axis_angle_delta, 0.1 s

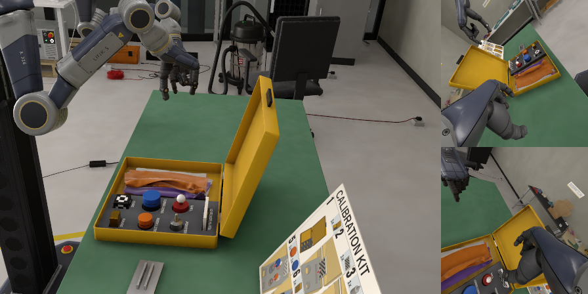R 453 -120 345, 0 0 -100, 79 62 0, 38, tips 15 10 125, 15 83 125, 6 44 74, -10 41 66, -22 39 59. L 377 190 236, 9 2 -100, -31 95 -1, 46, tips 15 -5 124, 15 -89 125, 6 -43 74, -10 -41 66, -21 -39 59. Base. Camera 629 -1108 771, -6 86 -50, 99 10 6

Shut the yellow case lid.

right position: 2.3 -0.4 1.3; rotation: 0.00 0.01 -1.00 8.0; thumb: 0.0 0.1 0.0; index: 0.0 0.1 0.0; middle: 0.0 0.0 0.0; ring: 0.0 0.0 0.0; little: 0.0 0.0 0.0
left position: -1.0 2.2 -0.2; rotation: 0.18 -0.14 0.97 2.1; gripper: 4.7; thumb: 0.0 0.0 0.0; index: 0.0 0.0 0.0; middle: 0.0 0.0 0.0; ring: 0.0 0.0 0.0; little: 0.0 0.0 0.0
base: 0.0 0.0 0.0
